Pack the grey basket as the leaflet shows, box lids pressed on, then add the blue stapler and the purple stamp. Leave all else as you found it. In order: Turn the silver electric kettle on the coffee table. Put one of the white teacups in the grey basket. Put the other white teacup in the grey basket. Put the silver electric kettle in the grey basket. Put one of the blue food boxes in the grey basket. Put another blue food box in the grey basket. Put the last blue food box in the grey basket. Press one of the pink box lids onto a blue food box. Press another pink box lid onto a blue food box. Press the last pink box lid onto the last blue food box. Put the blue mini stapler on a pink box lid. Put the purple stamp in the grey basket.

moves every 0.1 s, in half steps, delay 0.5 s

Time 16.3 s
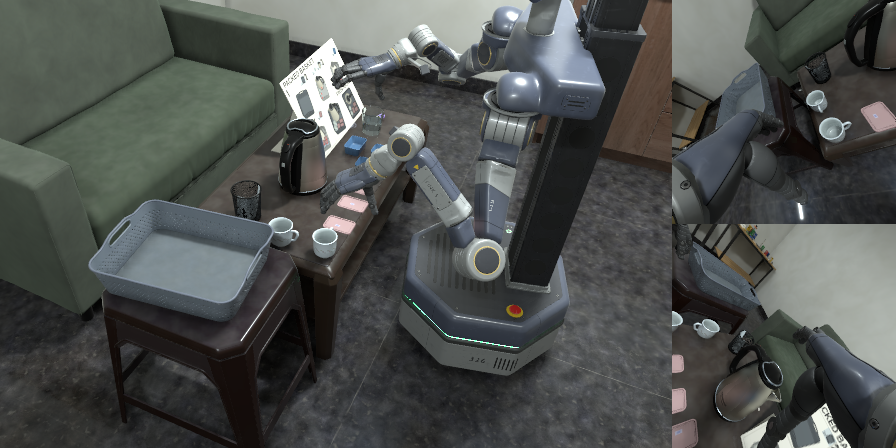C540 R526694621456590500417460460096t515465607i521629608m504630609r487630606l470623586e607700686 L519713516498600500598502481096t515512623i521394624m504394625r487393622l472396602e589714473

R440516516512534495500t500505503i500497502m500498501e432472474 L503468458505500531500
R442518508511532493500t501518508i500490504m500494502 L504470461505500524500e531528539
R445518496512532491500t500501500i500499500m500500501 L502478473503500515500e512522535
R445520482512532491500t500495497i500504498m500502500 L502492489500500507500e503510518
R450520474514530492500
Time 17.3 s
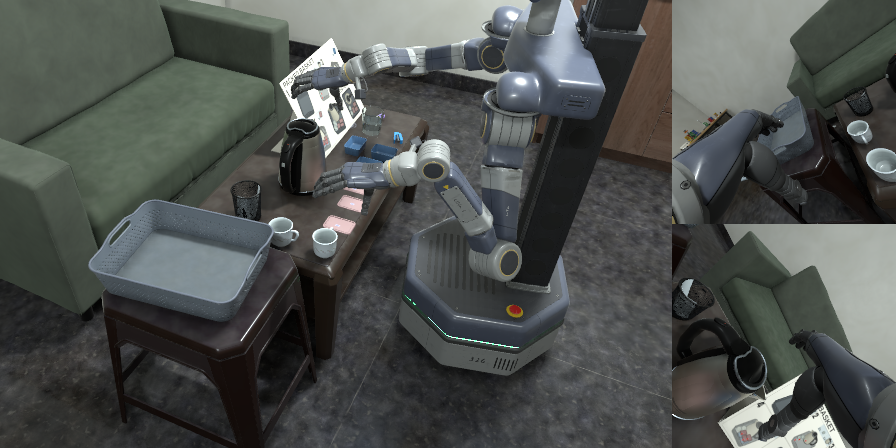C540 R495703623481590540403477505096t515472614i521622613m504623615r487624611l471620589e568687667 L514698504460591508590541482096t515512623i521394624m504394625r487393622l472396602e603724484

R478528485516520484500
R483536493514516487500
R490532501509510492500 L502498501
hold
R501502503500500500500
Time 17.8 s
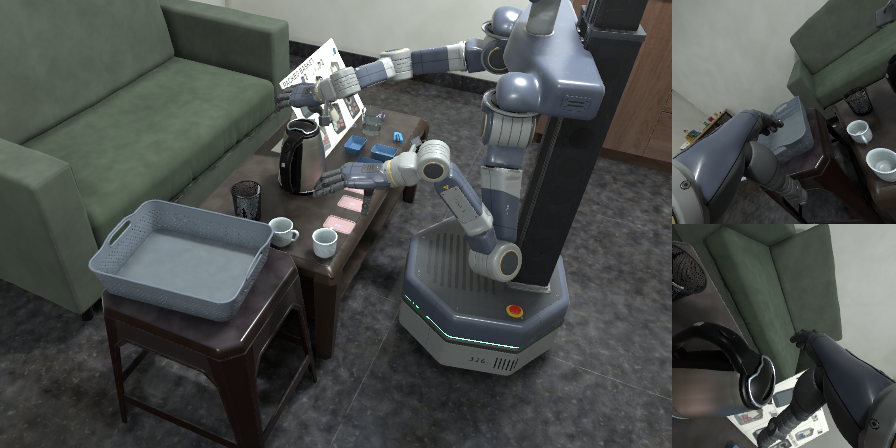C540 R486709616506582558404489526096t515471613i521623613m504623614r487624611l471620589e554680642 L514698504460591507590541482096t515512623i521394624m504394625r487393622l472396602e603724484

hold
hold
hold
hold
L503498502
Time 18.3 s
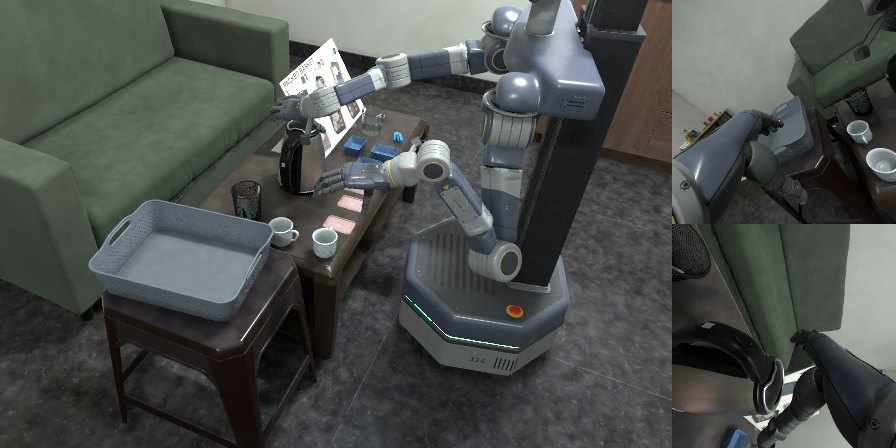C540 R484715615517576562406494534096t515471613i521623613m504623614r487624611l471620589e553679633 L514698504460591508590541482096t515512623i521394624m504394625r487393622l472396602e603724484

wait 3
R505512512
R508528523
R510536531
R512538532
R510530527e509514524
R505520519 L502498501
R503510511
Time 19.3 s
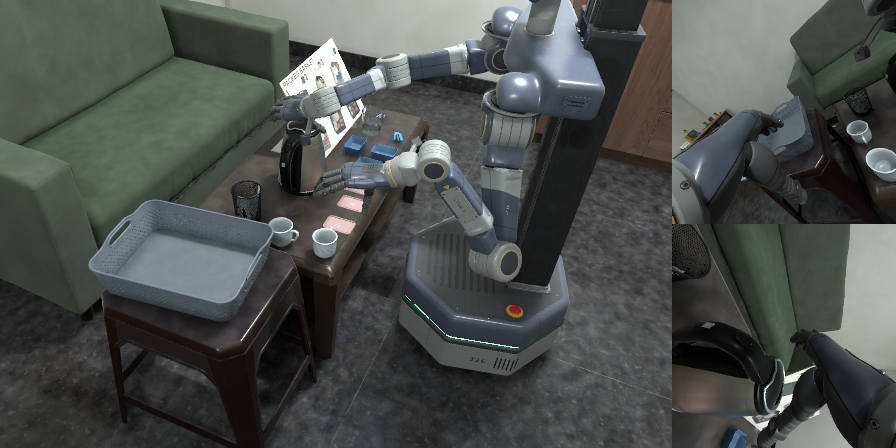C540 R485717616517576562406494533096t515471613i521623613m504623614r487624611l471620589e553681635 L514698504460591508590541482096t515512623i521394624m504394625r487393622l472396602e603724484

hold
hold
hold
Rt500506504i500492506m500492506r500491506l501493507
Rt500512507i500488508m500488508r500487509l501490509
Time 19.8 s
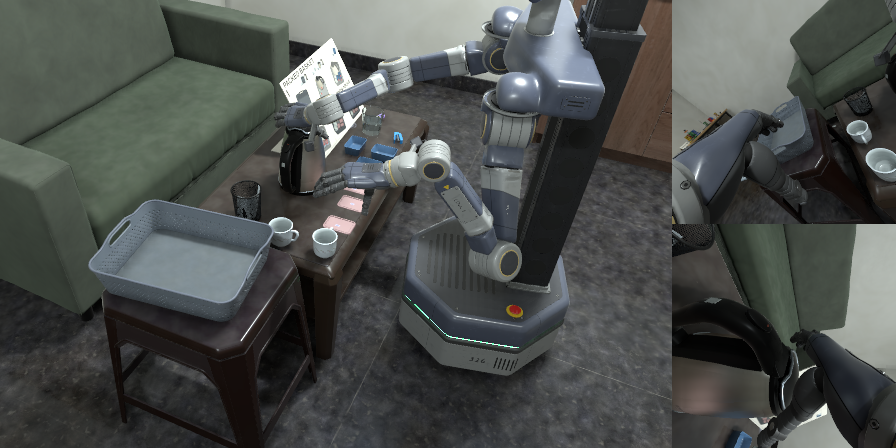C540 R486725623517576562406493533096t515471613i521623613m504623614r487624611l471620589e556685640 L514698504460591508590541482096t515512623i521394624m504394625r487393622l472396602e603724484

Ri500488508m500488508r500488508l501489509
Ri500488507m500488506r500488506l500489508
Rt500503502i500489506m500488504r500487503l500489507
Rt500502502i500488504m500488503r500488502l500491505
Rt500505503i500493502m500490501r500493501l500496502
Rt500507503i500502499m500495500r500495500l500497501
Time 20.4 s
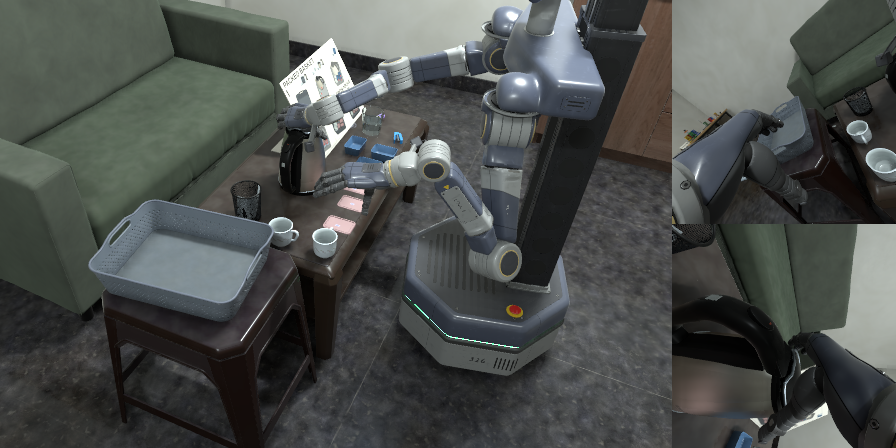C540 R486726623517576562406494533096t515480619i521613620m504613621r487613618l472610598e556685640 L514698504460591508590541482096t515512623i521394624m504394625r487393622l472396602e603724484

Rt501505502i500502500m500501500
Rt501513504i500498501m500501500r500498500
Rt501519505i500491502m500497500
Rt502524505i500489503m500493500
Ri500488503m500492500
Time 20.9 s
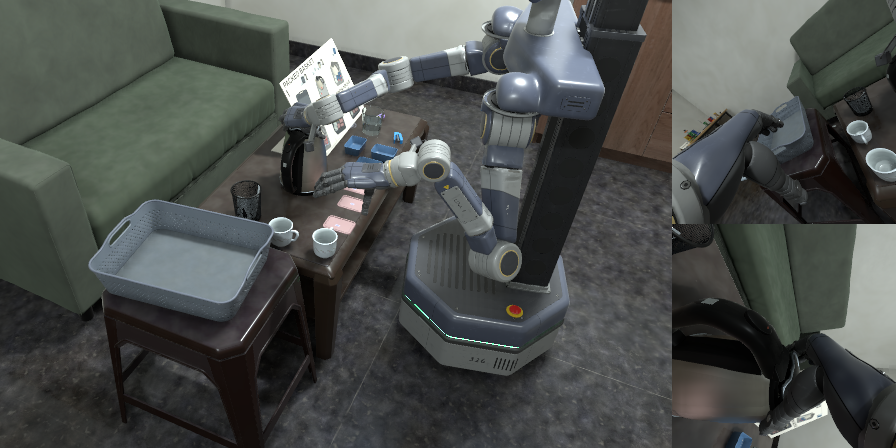C540 R486725623517576562406493534096t514482621i521602625m504598625r488599622l472598606e556685640 L514698504460591508590541482096t515512623i521394624m504394625r487393622l472396602e603724484

Rt503522505i500487503m500491500r500499500l500500501
hold
hold
hold
R503500499500490500500
R504500500500480500500
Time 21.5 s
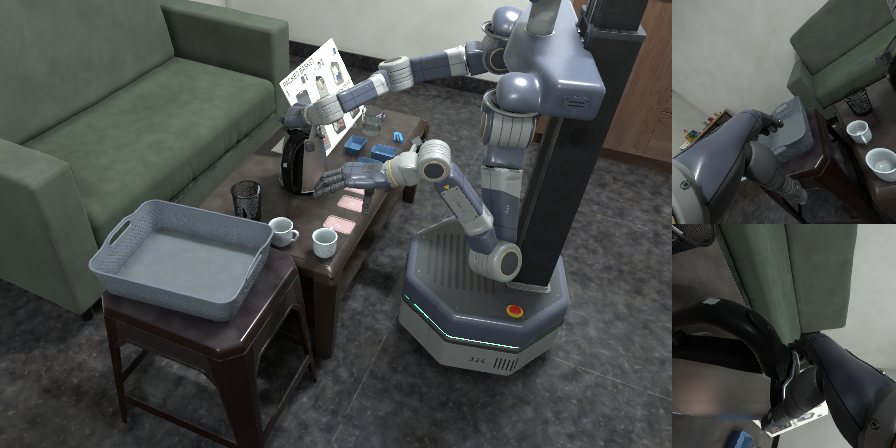C540 R486725623517576562406494533096t513486622i521603625m504599625r488597622l472597606e556685640 L514698504460591508590541482096t515512623i521394624m504394625r487393622l472396602e603724484

R504502500499474502500
R505502503499468502500
R505502503502464501500
R503502502502462501500e523504552
R504504500499460502500
R506504501499460502500
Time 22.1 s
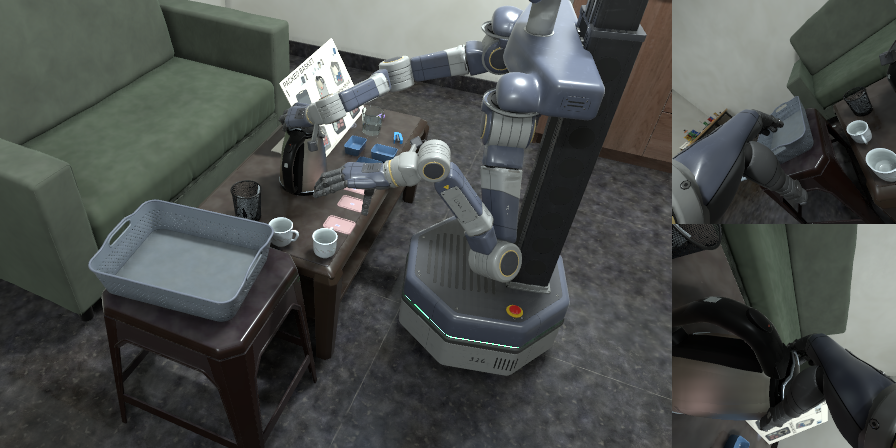C540 R486725623511576563403494525096t515485622i521603625m503599625r488596622l472597606e558686645 L514698504460591508590541482096t515512623i521394624m504394625r487393622l472396602e603724484

R506504501500462500500
R505504503500462500500
R505504503499460502500t499521505i500488503m502494501e536500550
R505504503499460502500
R505504503499460502500
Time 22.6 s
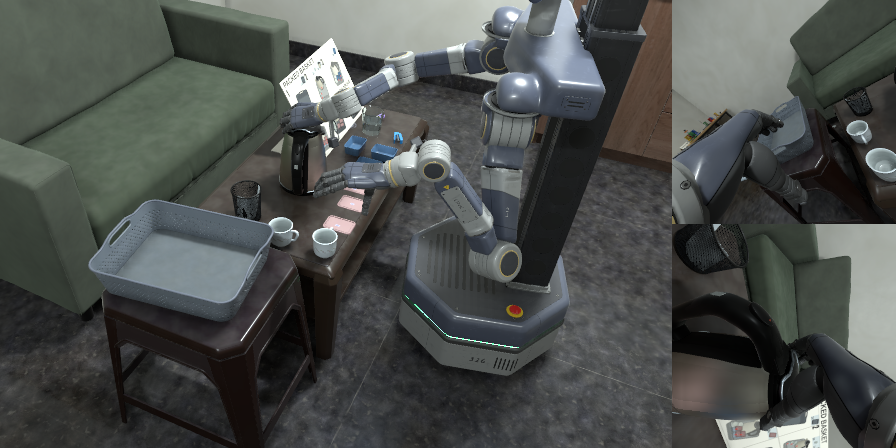C540 R486725623490576564401494492096t515486622i520602625m503597625r488596622l472597606e564688659 L514698504460591508590541482096t515512623i521394624m504394625r487393622l472396602e603724484

R504504505499460502500
R504506505500460500500
R504506505500460500500e533482542
R502506504500460500500t499519504
R502508504500460500500
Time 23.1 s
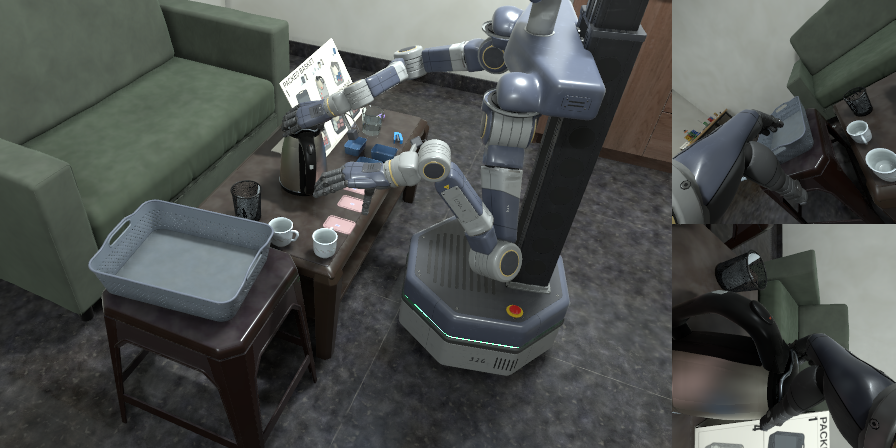C540 R487725623469576557409494459096t515486622i520603625m503597626r488596622l472597606e572688671 L514698504460591508590541482096t515512623i521394624m504394625r487393622l472396602e603724484

R502508504500460500500
R504506505500460500500
R504508505498460499500e512436528
R501506505498462499500e503416523
R501506505500468500500
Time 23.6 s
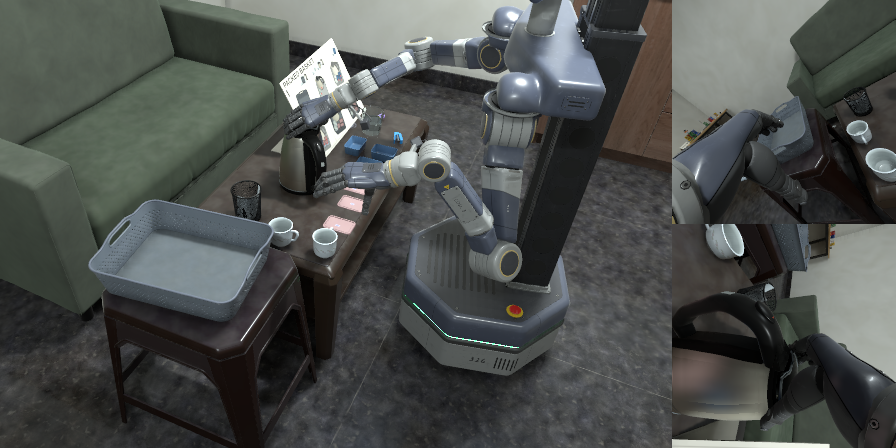C540 R487725623451576543429494430096t515486623i519602625m504598626r488596622l472597606e580683681 L514698504460591508590541482096t515512623i521394624m504394625r487393622l472396602e603724484

R501506505500472500500t498520505i502491502
R502506504500478500500
R500506504500482500500e493468496 Le499500502
R499506502500482500500
R502506501500480500500e516562509
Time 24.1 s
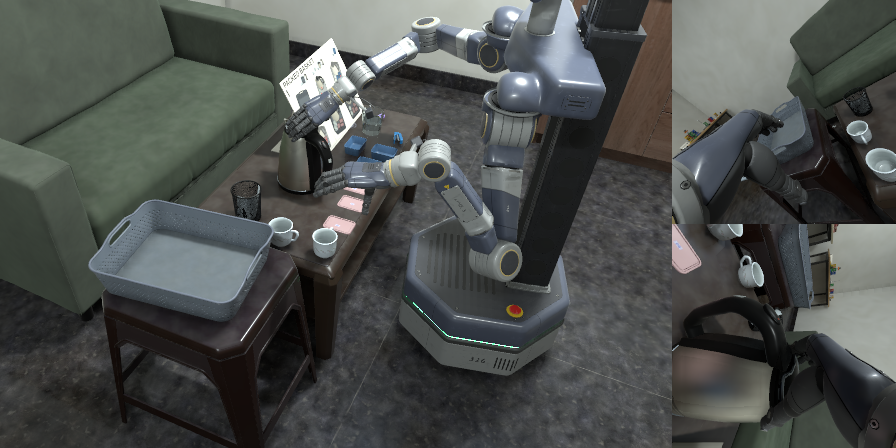C540 R487725623440576524456494410096t514486622i519600626m504598626r488596622l472597606e582666687 L514698504460591508590541482096t515512623i521394624m504394625r487393622l472396602e603724484

R503506499500474500500t500519505m501492500
R504504500500468500500
R503504502500464500500
R502506501500462500500t501518505i500492502
R500506500500462500500
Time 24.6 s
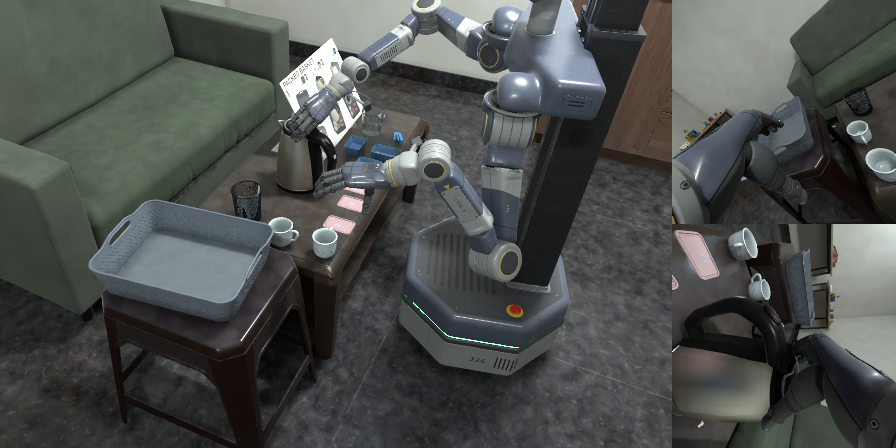C540 R486725624437576513472494404096t513487622i520600626m504598626r488596622l472597606e583662687 L514698504460591508590541482096t515512623i521394624m504394625r487393622l472396602e603724484

R502506501500462500500e480522479
R503504499500466500500
R501504498500474500500
R501504498500484500500
hold
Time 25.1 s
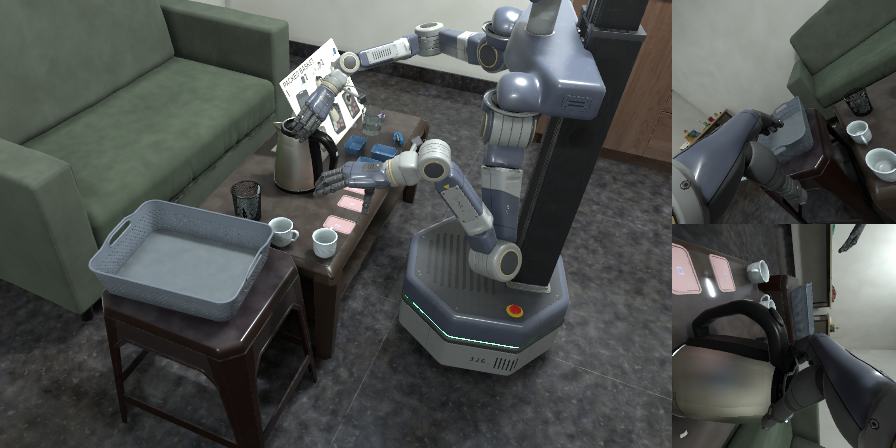C540 R487725624435576494501494400096t513487622i520599626m504597626r488596622l472597606e585680686 L514698504460591507590541482096t515512623i521394624m504394625r487393622l472396602e603724484

hold
Rt502513504i501495501m500496500
Rt501504501i500498500m500499500
Rt501499500i500501500m500501500r500501500l500501500
Rt501499500i500503499m500503500r500503500l500502499
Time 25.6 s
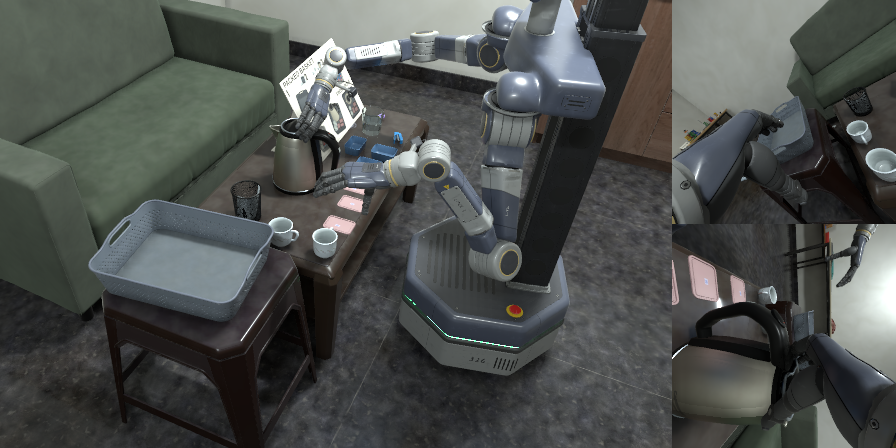C540 R487725624438576481522494403095t513487623i520598626m504596626r488596622l472597606e582681683 L514698504460591508590541482096t515512623i521394624m504394625r487393622l472396602e603724485

Rt501498500i501505498m500504500r500504500l500503499
R502502501500500500500t501497499i501506498m500505500r500505500l500504498
R502502501t502490494i501518491m500517494r500518494l500511493
Rt501488492i502524486m500519492r500516494l500514490
Rt501492494i502522486r500514494 L502498501
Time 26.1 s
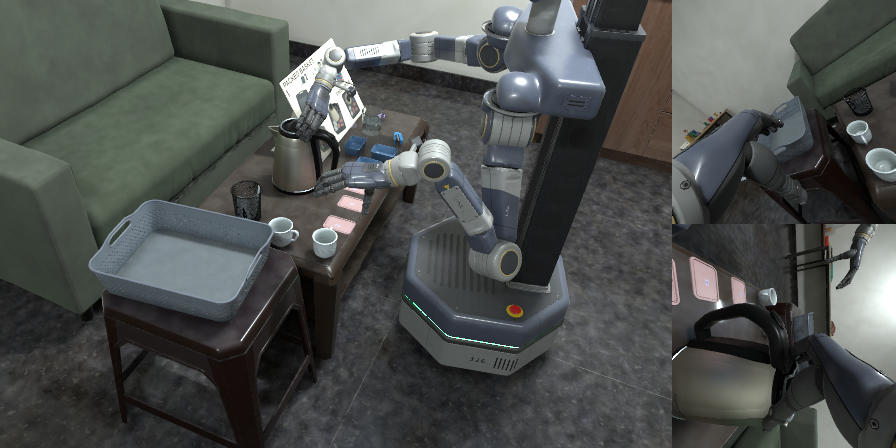C540 R487725624438576480523494403096t512485622i519598627m504597626r488596622l472598606e582681683 L514698504460591508590541482096t515512623i521394624m504394625r487393622l472396602e603724484

Rt501498498i501507495m500507496r500508496
Ri500499501l500505496
Rm500501499
Ri500498502l499504497
Rl499504496
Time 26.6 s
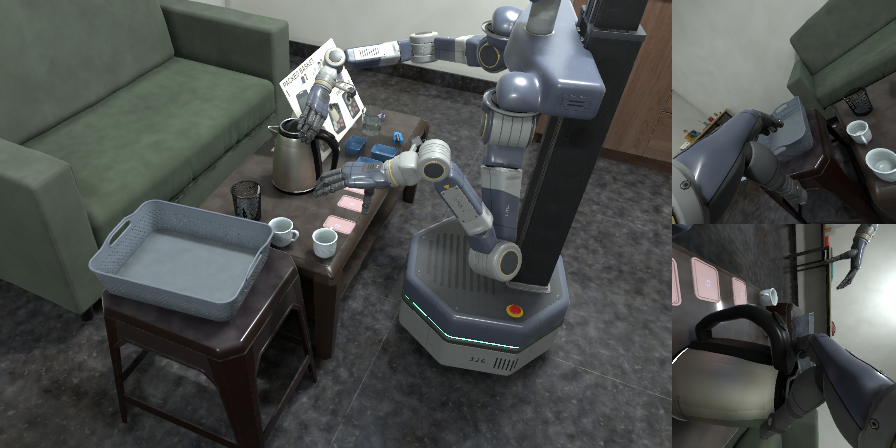C540 R487726624438576480523493403096t514474616i521616617m504615620r487614617l473607600e582681683 L514698504460591507590541482096t515512623i521394624m504394625r487393622l472396602e603724484

Rl499504496
R504496500
R516482505
R529464510
R545444514e537474533
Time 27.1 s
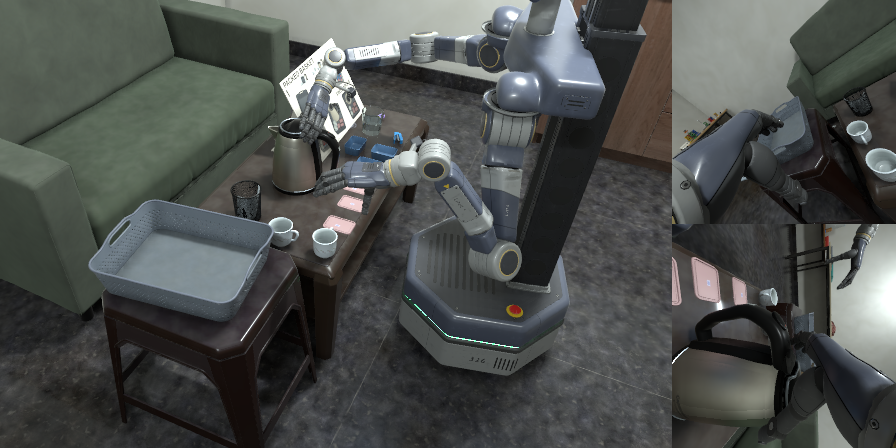C540 R487726624438576480523493403096t515475615i521619616m504619617r487620614l473613596e582681683 L514698504460591507590541482096t515512623i521394624m504394625r487393622l472396602e603724484

R557432514501500498500e545464538
R565432512505500491500e538446534
R570440506510500483500e532436528
R578454501513502477500e531434522
R580468498513502477500e529438517 Le499500497
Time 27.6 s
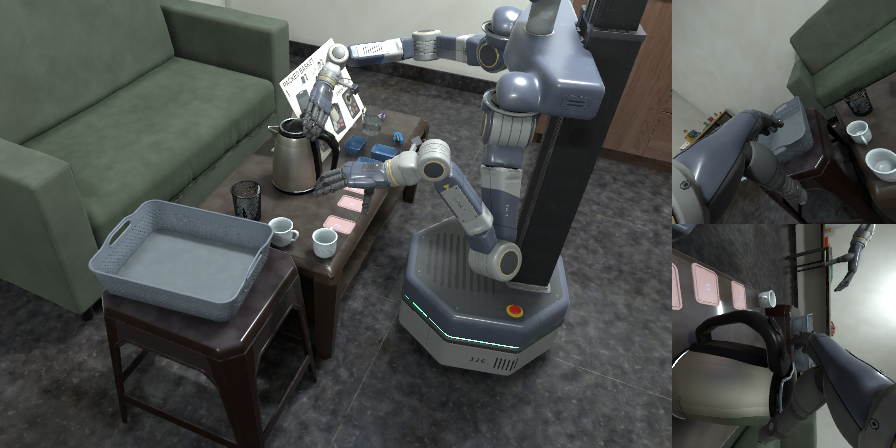C540 R491720625438576481523494403096t515474615i521619616m504620617r487620614l473613596e587678687 L514698504460591508590541482096t515512623i521394624m504394625r487393622l472396602e603724484

R566480497510502483500e524454514
R550486497507502488500e521468508
R526490499e510484503 Le498500499
R507496500
hold
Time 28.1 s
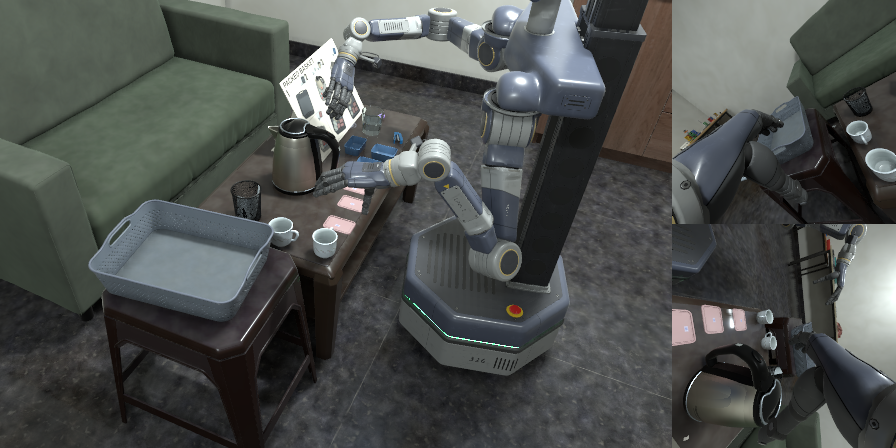C540 R511704628448585488521499402096t515474615i521619616m504620617r487620614l473613596e597661695 L514698504460591508590541482096t515512623i521394624m504394625r487393622l472396602e603724485

hold
B500500501
B502503507
B505509518
B509516532
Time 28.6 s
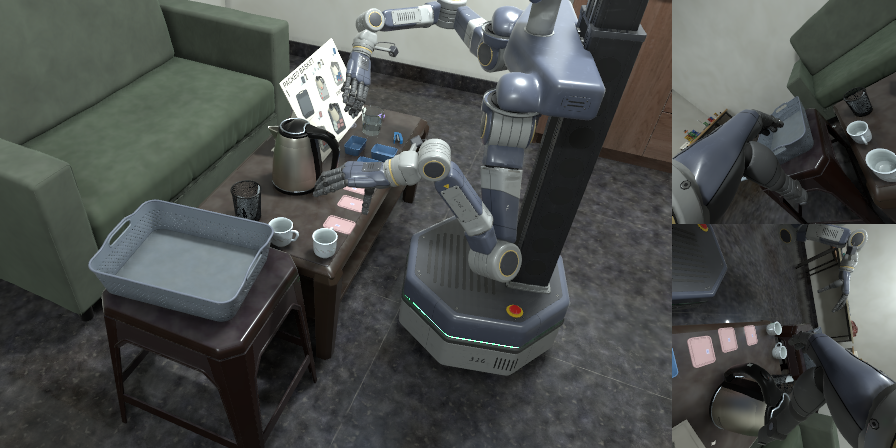C540 R520702628455589492520502402096t515474615i521619616m504620617r487620614l473613595e600657696 L514698504460591507590541482096t515512623i521394624m504394625r487393622l472396602e603724484

B513522544
B516527554
B517531562
B518534568
B519536572
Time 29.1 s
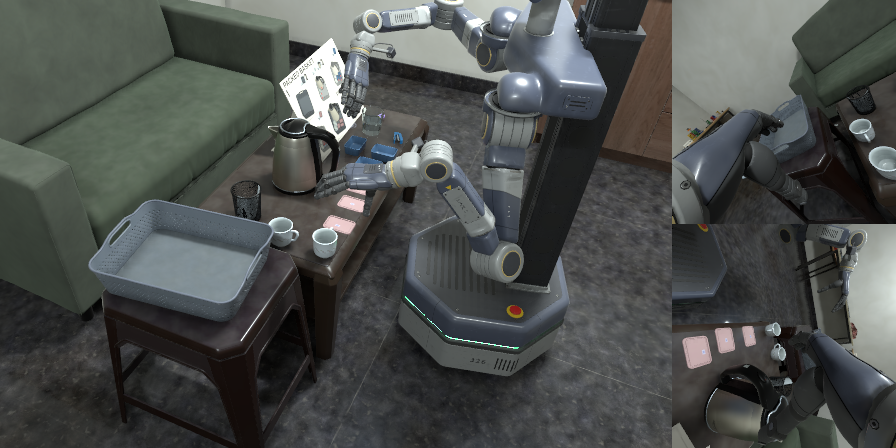C540 R516702621455589490524501403096t515474615i521619616m504620617r487620614l473614595e590657691 L515698498460591506590541486096t515512623i521394624m504394625r487393622l472396602e604724479

B520537573
B520536572
B519534568
B517531562
B515527554
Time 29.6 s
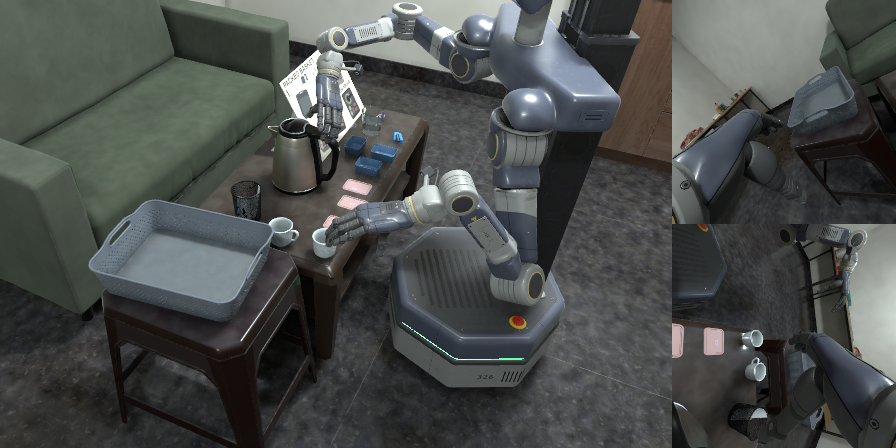C540 R496702577459589480546501411096t515474615i521619616m504620617r487620614l473614595e550657660 L523698457460591496591541507096t515512623i521394624m504394625r487393622l472396602e616724459

B512522544
B509516532
L501498503500500500500 B505509519
B502503508
hold
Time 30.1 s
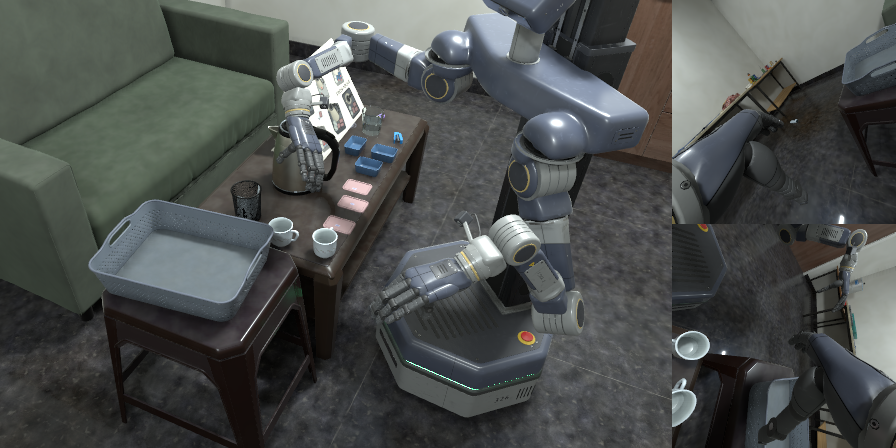C540 R486702523465589470567502426096t515474615i521619616m504620617r487620614l472614595e518657619 L544698414462591486586541531096t515512623i521394624m504394625r487393622l472396602e632724441

R501500503
hold
hold
hold
hold
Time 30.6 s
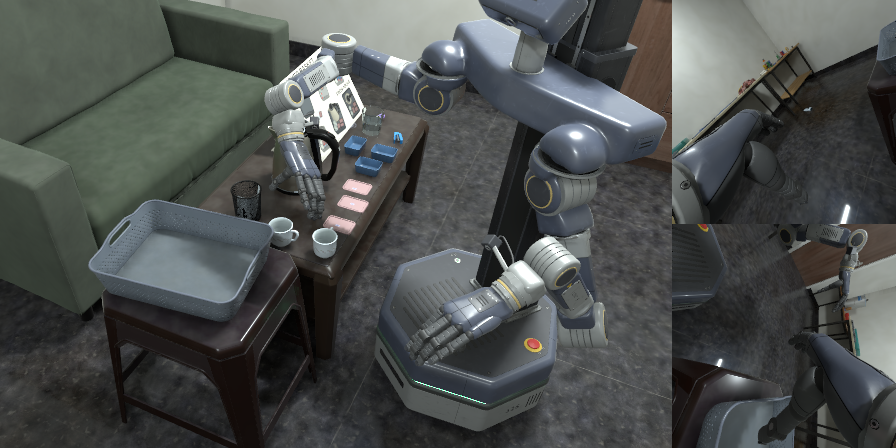C540 R486702505468589467573502432096t515474615i521619616m504620617r487620614l472614595e511657607 L554698401463591483583541538096t515512623i521394624m504394625r487393622l472396602e637724437

hold
Re499532497
Re496562491
Re499570490
Re501570487
Re500566479
